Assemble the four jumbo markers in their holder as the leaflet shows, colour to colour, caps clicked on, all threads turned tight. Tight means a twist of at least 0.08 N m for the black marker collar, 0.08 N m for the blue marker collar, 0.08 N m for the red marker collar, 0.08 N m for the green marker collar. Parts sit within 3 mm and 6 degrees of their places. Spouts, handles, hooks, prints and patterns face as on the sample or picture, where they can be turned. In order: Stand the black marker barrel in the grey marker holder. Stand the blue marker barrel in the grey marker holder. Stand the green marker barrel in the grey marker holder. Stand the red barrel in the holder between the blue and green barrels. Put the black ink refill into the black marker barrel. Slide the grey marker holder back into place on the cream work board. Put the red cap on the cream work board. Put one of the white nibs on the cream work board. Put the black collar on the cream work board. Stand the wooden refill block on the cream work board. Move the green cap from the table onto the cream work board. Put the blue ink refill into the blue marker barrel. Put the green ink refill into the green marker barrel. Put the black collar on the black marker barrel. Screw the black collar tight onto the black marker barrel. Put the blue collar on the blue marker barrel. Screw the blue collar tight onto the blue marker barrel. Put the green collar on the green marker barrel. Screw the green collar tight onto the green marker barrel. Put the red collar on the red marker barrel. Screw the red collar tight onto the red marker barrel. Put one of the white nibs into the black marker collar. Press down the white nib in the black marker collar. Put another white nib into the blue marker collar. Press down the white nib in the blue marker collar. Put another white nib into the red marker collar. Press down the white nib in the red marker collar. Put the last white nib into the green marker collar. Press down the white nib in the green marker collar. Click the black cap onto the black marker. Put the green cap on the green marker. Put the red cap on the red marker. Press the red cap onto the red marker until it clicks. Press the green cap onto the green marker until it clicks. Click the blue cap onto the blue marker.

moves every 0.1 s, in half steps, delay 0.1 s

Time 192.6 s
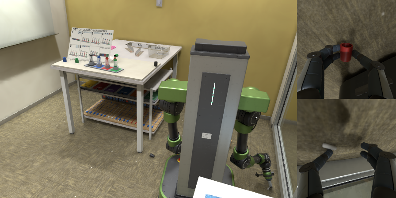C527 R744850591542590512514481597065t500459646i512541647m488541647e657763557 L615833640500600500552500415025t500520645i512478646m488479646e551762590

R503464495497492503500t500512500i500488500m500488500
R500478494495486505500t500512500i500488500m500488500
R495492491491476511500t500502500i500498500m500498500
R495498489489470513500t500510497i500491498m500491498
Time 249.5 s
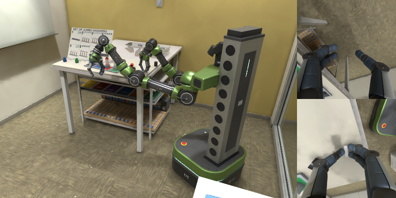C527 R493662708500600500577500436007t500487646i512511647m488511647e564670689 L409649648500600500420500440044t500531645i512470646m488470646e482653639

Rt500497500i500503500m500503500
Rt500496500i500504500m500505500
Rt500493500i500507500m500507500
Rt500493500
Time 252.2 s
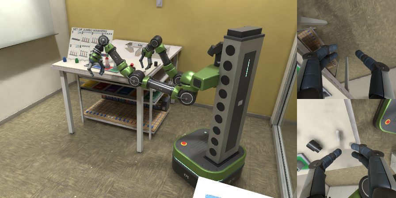C527 R495652696485599501581512442024t500479645i512519647m488520647e563672682 L409649648500600500420500440044t500531645i512470646m488470646e482653639

R549500360495474555500
R557502362493476558500
R563504368488478561500
R570508379485482564500
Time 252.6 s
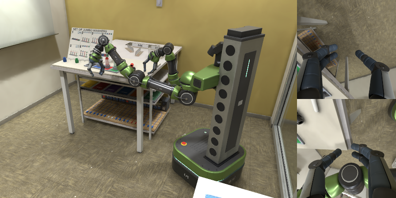C527 R501652673456590496580537453024t500479645i512519647m488520647e566690669 L409649648500600500420500440044t500531645i512470646m488470646e482653639

R573514397478486564500
R575520419471492562500
R569534450464500558500
R563548479458508551500
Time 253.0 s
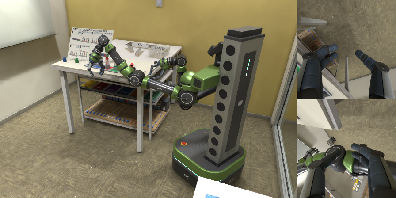C527 R511654654428567483566560455024t500479645i512519647m488520647e575712659 L409649648500600500420500440044t500531645i512470646m488470646e482653639

R549566513451516542500
R535584544447524533500
R519598569446528521500
R506608583447532512500
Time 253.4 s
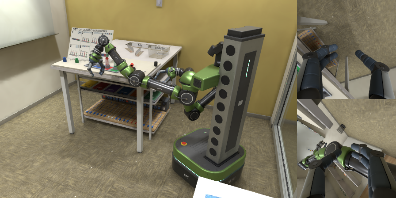C527 R519663654412540475546561435024t500479645i512519647m488520647e593736660 L409649648500600500420500440044t500531645i512470646m488470646e482653639

R500610591451532503500
R497614594454532498500
R497612594457532495500
R497614594459532493500
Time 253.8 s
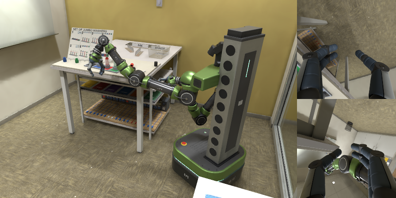C527 R519681668406529482530540413024t500479645i512519647m488520647e611751669 L409649648500600500420500440044t500531645i512470646m488470646e482653639

R500614591461532492500
R504616590462532490500
R508616589464532489500
R512616588464532489500
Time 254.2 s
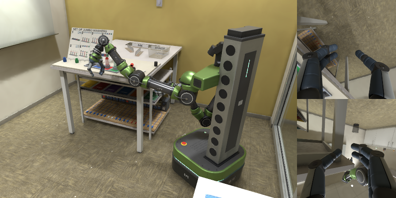C527 R519700684405530491514518403024t500479645i512519647m488520647e624757675 L409649648500600500420500440044t500531645i512470646m488470646e482653639

R516618587464532489500
R521616585464532489500
R525618582463532487500
R531618581461534488500
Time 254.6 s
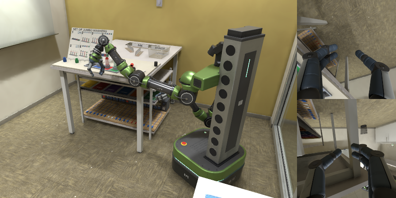C527 R521719698406534502497497400024t500479645i512519647m488520647e634761678 L409649648500600500420500440044t500531645i512470646m488470646e482653639

R534618578461534488500
R540618576462536490500
R543618573464536489500
R548618570464538489500
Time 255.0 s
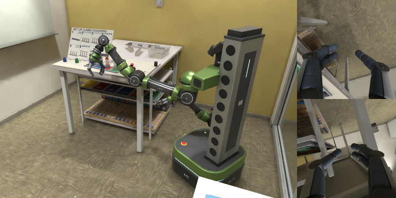C527 R527739711410541511478476406024t500479645i512519647m488520647e643762680 L409649648500600500420500440044t500531645i512470646m488470646e482653639

R552618567461538488500
R557620563461540488500
R562618560459542488500
R567618554460544490500
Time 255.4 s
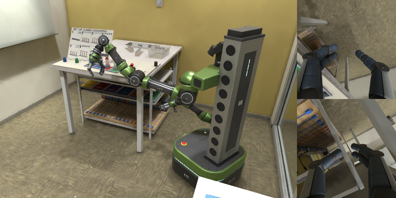C527 R535759723415550520457459420024t500479645i512519647m488520647e649763680 L409649648500600500420500440044t500531645i512470646m488470646e482653639

R570616551460544490500
R573616546460546490500
R578616541458548491500
R580616536458550491500
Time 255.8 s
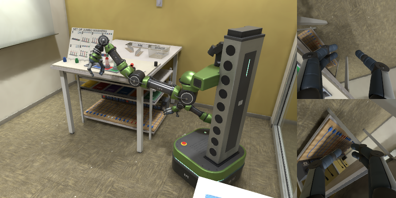C527 R546779732424559527437445444024t500479645i512519647m488520647e655764679 L409649648500600500420500440044t500531645i512470646m488470646e482653639

R583612529458552491500
R584608525458554491500
R582602519458556491500
R581598515458556491500
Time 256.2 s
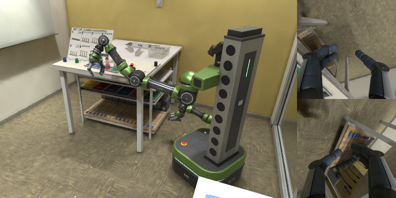C527 R560798737436570532424439479024t500479645i512519647m488520647e659764677 L409649648500600500420500440044t500531645i512470646m488470646e482653639

R579592509461558492500
R578588504461558492500
R575582500462558492500
R572576497462558492500
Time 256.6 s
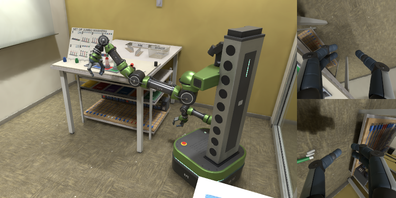C527 R573814739450579534421442519024t500479645i512519647m488520647e660764676 L409649648500600500420500440044t500531645i512470646m488470646e482653639

R567570494462560492500
R562564493465560493500
R558558490465562493500
R555554489467562493500
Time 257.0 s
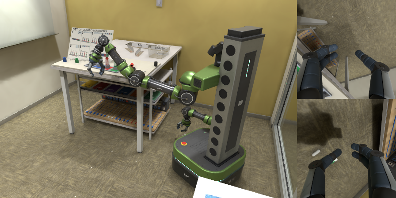C527 R585827738464588530431453556024t500479645i512519647m488520647e660764676 L409649648500600500420500440044t500531645i512470646m488470646e482653639

R551548488467562493500
R549544489468562490500
R543540490468562490500
R539536491470562490500
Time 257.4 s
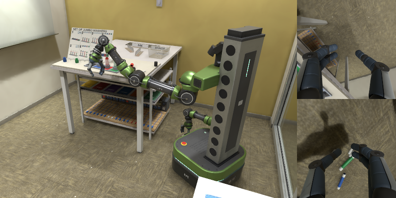C527 R594835736477595524455468584024t500479645i512519647m488520647e659764677 L409649648500600500420500440044t500531645i512470646m488470646e482653639

R535530492472562489500
R529526494474558488500
R522516496481542493500
hold
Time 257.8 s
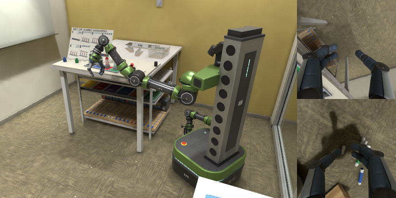C527 R600841734490599513486485598024t500479645i512519647m488520647e657764679 L409649648500600500420500440044t500531645i512470646m488470646e482653639

R504502499496510499500
hold
hold
hold
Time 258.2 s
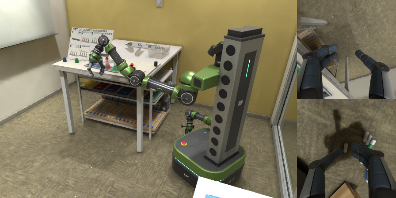C527 R602842733493599509496490599024t500479645i512519647m488520647e656764680 L409649648500600500420500440044t500531645i512470646m488470646e482653639

R506504500495516495500
R513510503488532493500
R515514502483542490500
R515516502483542490500
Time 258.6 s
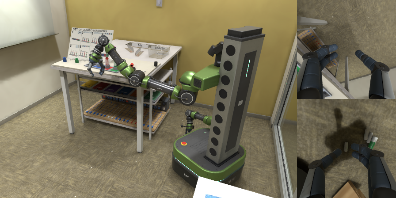C527 R603843734496600506506494600024t500479645i512519647m488520647e656764680 L409649648500600500420500440044t500531645i512470646m488470646e482653639

R511510501488528493500
hold
hold
R502500499500502500500
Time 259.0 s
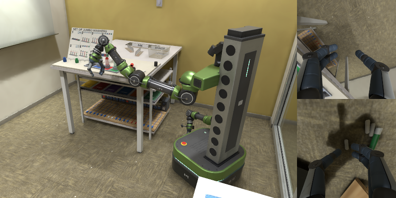C527 R605845734500600499522500598024t500479645i512519647m488520647e654763683 L409649648500600500420500440044t500531645i512470646m488470646e482653639

hold
hold
R498518501
R496536501
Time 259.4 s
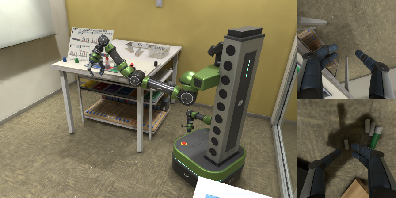C527 R605845734500600500522500597024t500479645i512519647m488520647e654763683 L409649648500600500420500440044t500531645i512470646m488470646e482653639

R496548501
R498546501
R498532501
hold
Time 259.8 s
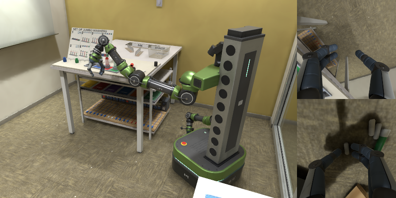C527 R604852734501600499522500597024t500479645i512519647m488520647e653763685 L409649648500600500420500440044t500531645i512470646m488470646e482653639

hold
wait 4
R498502501i500501499
hold
hold
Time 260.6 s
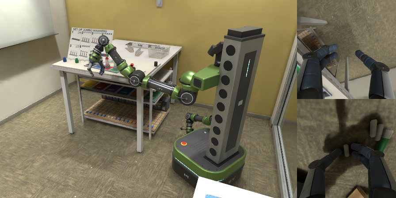C527 R604853734500600500522500597024t500479645i512520646m488520647e652763686 L409649648500600500420500440044t500531645i512470646m488470646e482653639

hold
Rt500504500i500497501m500496500
Rt500505500m500495500
Ri500496500
Rt500505500i500495500m500495500
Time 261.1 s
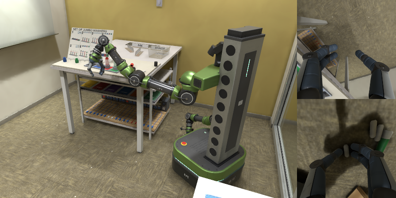C527 R604853734500600500522500597018t500482645i512519647m488517647e652763686 L409649648500600500420500440044t500531645i512470646m488470646e482653639

Rt500505500i500495500m500495500
Ri500495500m500495500
Rt500505500i500495500m500495500
Rt500502500i500495500m500494500
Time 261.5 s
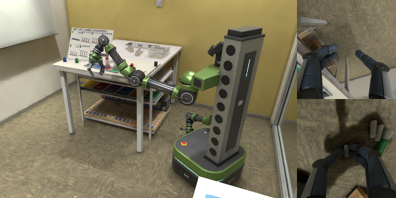C527 R604853734500600500522500598009t500487646i512514647m488512647e652763686 L409649648500600500420500440044t500531645i512470646m488470646e482653639

Ri500499499m500499499
Rt500504498i500497498m500497498
R499500498t500506497i500497498m500496498
R499486498i500496498m500495498
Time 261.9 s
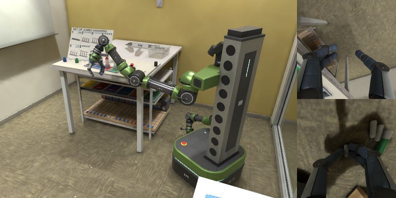C527 R604853734500600500522500598008t500487646i512513646m488511647e652763686 L409649648500600500420500440044t500531645i512470646m488470646e482653639

R500466500502500501500i500496499
R498448509507498504500
R497438518515496508500
R492436531523494516500
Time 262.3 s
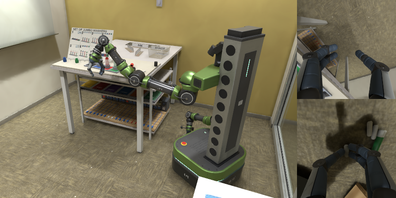C527 R604848734499600502522498598007t500488645i512513647m488511647e653763684 L409649648500600500420500440044t500531645i512470646m488470646e482653639

R490436540532490520500
R487432551540488524500
R486426556542488524500
R485420558544488523500
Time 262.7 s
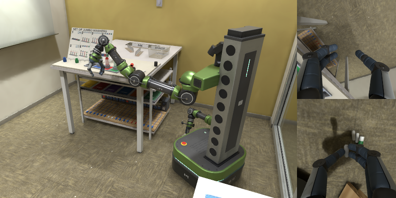C527 R602837742488597520517483597007t500488645i512513647m488511647e657764678 L409649648500600500420500440044t500531645i512470646m488470646e482653639

R483416559545488521500
R483410559545488521500
R483404561547488518500
R483398561547488518500
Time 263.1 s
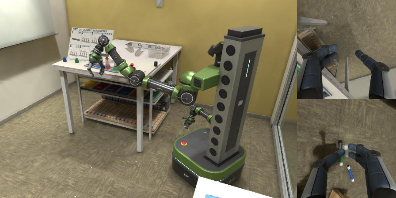C527 R599823752475587542514461591007t500488645i512513647m488511647e661763672 L409649648500600500420500440044t500531645i512470646m488470646e482653639

R483392561548486516500
R485388560547486514500
R485382560549488511500
R485378558549488511500
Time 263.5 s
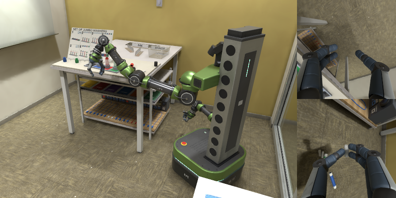C527 R596805763464571561512439578007t500488645i512513647m488511647e663763669 L409649648500600500420500440044t500531645i512470646m488470646e482653639

R486374556548488510500
R488370555550488509500
R488366553550490507500
R487364551549490505500
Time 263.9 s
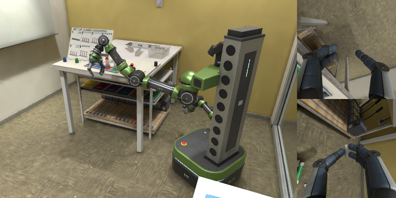C527 R594784772456550575510420560007t500488645i512513647m488511647e663763669 L409649648500600500420500440044t500531645i512470646m488470646e482653639

R487362549549492503500
R487362545550492501500
R489360542549492499500
R488360541549492497500
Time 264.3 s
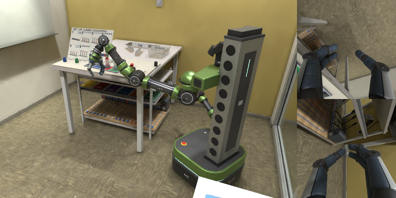C527 R591761781452528583509407536007t500488645i512513647m488511647e661763672 L409649648500600500420500440044t500531645i512470646m488470646e482653639

R488358539547494497500
R487358537546494496500
R487358535546496494500
R486356533547496491500
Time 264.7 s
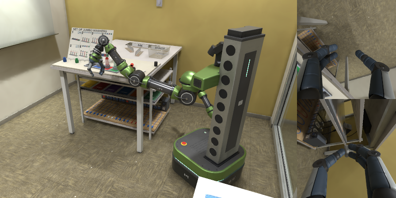C527 R589737787449506586505401510007t500488645i512513647m488511647e657764679 L409649648500600500420500440044t500531645i512470646m488470646e482653639

R483356530547498489500
R481356528544498488500
R476356525543498484500
R473356524541498483500
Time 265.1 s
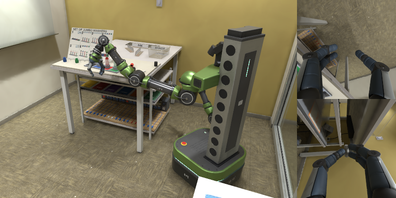C527 R586713792447488584498401485007t500488645i512513647m488511647e650763689 L409649648500600500420500440044t500531645i512470646m488470646e482653639

R471356523540500479500
R466356520539500477500
R462356519537500475500
R457358516534500472500
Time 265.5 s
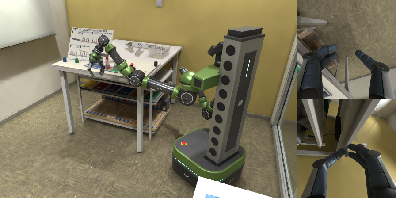C527 R581690796444477579486408463007t500488645i512513647m488511647e639758704 L409649648500600500420500440044t500531645i512470646m488470646e482653639

R452358513531500471500
R446360509530500467500
R443360503528500465500
R442362499525500462500
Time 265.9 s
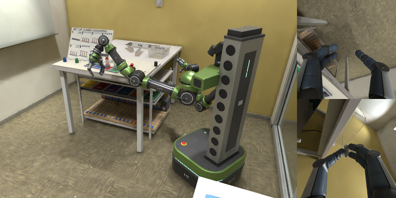C527 R572667798439474575470420448007t500488645i512513647m488511647e625748719 L409649648500600500420500440044t500531645i512470646m488470646e482653639

R440362494524498458500
R438366486521496457500
R438370480519494455500
R439376473518494453500t500504499i500495498m500494498
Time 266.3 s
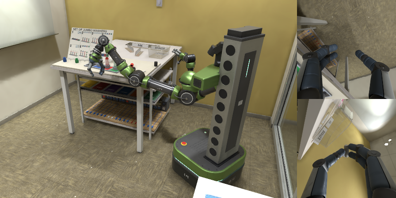C527 R561644797432480571454437438007t500488645i512513647m488511647e608730730 L409649648500600500420500440044t500531645i512470646m488470646e482653639

R442380470516492454500
R447388465516490454500
R450396460514488455500
R453404457514488453500
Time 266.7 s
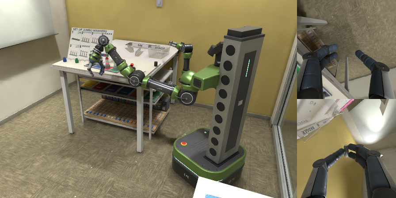C527 R551626793425493566443457430007t500487645i512512646m488511646e594709735 L409649648500600500420500440044t500531645i512470646m488470646e482653639

R454410454514486453500
R458418451512484453500
R461424450513484455500
R463432448513482455500
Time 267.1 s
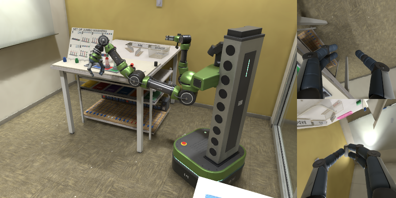C527 R543612785420510560440478423007t500487645i512512646m488511646e584690734 L409649648500600500420500440044t500531645i512470646m488470646e482653639

R465438447513482455500
R467444447511480456500
R467450447511478456500
R469456446511476458500
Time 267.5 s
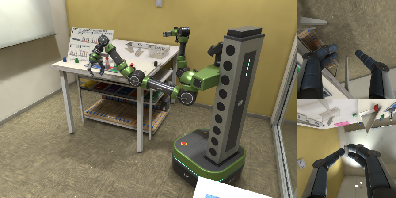C527 R536602777419527552445498416007t500487645i512512646m488511646e579674729 L409649648500600500420500440044t500531645i512470646m488470646e482653639

R471464448510478460500
R482476464507484471500
hold
R498496494
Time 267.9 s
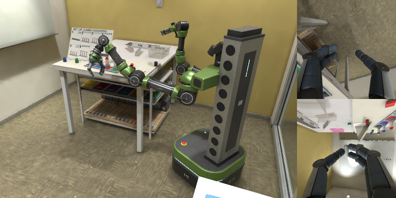C527 R532597769421542545456513411007t500487645i512512646m488511646e576662724 L409649648500600500420500440044t500531645i512470646m488470646e482653639

R501498498
hold
hold
hold
hold
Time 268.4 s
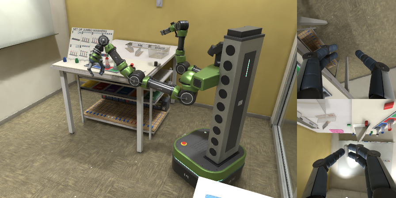C527 R531597768421543544457513411007t500487645i512512646m488511646e575661724 L409649648500600500420500440044t500531645i512470646m488470646e482653639

R504498501
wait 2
R495492483503492487500
R482486465507482473500
R474484451508476462500
R471488448509474458500
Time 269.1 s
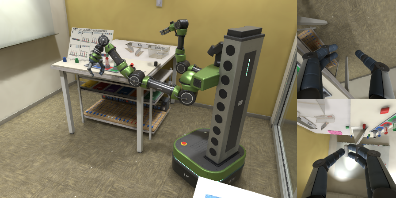C527 R529596765423549541463518409007t500487645i512512646m488511646e575658722 L409649648500600500420500440044t500531645i512470646m488470646e482653639

R469496448507472459500t500506498i500496499m500496499
R469502448507470459500
R467508449508470461500
R467514449506470461500
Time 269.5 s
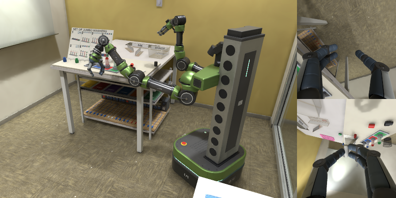C527 R524596757431565531484529406007t500488645i512512647m488511647e574650717 L409649648500600500420500440044t500531645i512470646m488470646e482653639

R465522449506468461500
R463528450504468462500
R463536450504468462500
R461544449504468462500
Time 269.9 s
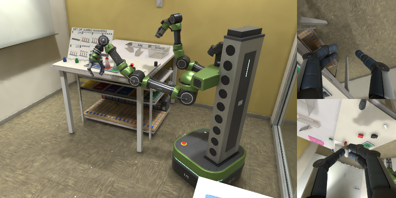C527 R518600748443579522508532406007t500488645i512512647m488511647e573645712 L409649648500600500420500440044t500531645i512470646m488470646e482653639

R460552451504466464500
R458560451503466464500
R456570452503466464500
R456578452500466463500
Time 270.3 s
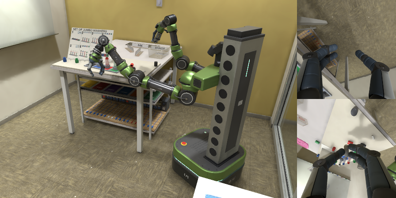C527 R511609740458590514532529410007t500488645i512512647m488511647e571644707 L409649648500600500420500440044t500531645i512470646m488470646e482653639

R455590450500464463500
R456600452499464465500
R456612452497464466500
R458620453497466466500
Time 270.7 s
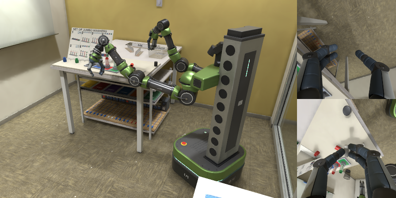C527 R503625732476597507555520419007t500488645i512512647m488511647e569647703 L409649648500600500420500440044t500531645i512470646m488470646e482653639

R463622454495468468500
R467620457496470472500
R473612464496474476500
R479598470497478480500
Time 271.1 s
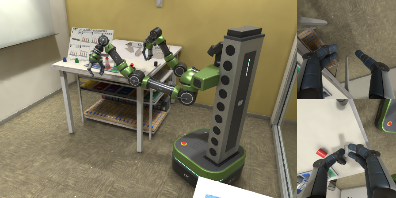C527 R497645725493600502571507430007t500488645i512512647m488511647e567656699 L409649648500600500420500440044t500531645i512470646m488470646e482653639

R488566480
R497534488498494494500
R501510498499498498500
hold
